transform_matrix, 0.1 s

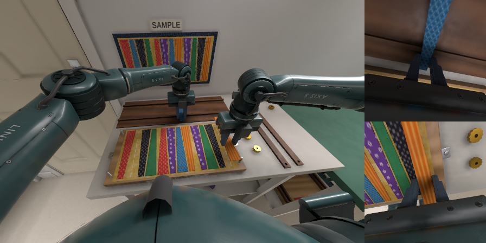R 333 -205 71, 0 0 -100, -3 -100 0, 30. L 536 -67 28, 1 0 -100, -3 -100 0, 21. Base. Head -8 45. Camera 110 -11 415, 70 -10 -71, -14 -99 0
right matrix: 1.000 -0.030 0.003 0.333 -0.030 -1.000 0.001 -0.205 0.003 -0.001 -1.000 0.071; gripper: 0.030
left matrix: 0.999 -0.032 0.009 0.536 -0.032 -0.999 -0.005 -0.067 0.009 0.004 -1.000 0.028; gripper: 0.021
base: 0.000 0.000 0.000
head: -0.140 0.784

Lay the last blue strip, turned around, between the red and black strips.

right matrix: 1.000 -0.030 0.003 0.333 -0.030 -1.000 0.001 -0.205 0.003 -0.001 -1.000 0.072; gripper: 0.027
left matrix: 1.000 0.029 0.010 0.534 0.029 -1.000 -0.004 -0.064 0.010 0.005 -1.000 0.045; gripper: 0.017
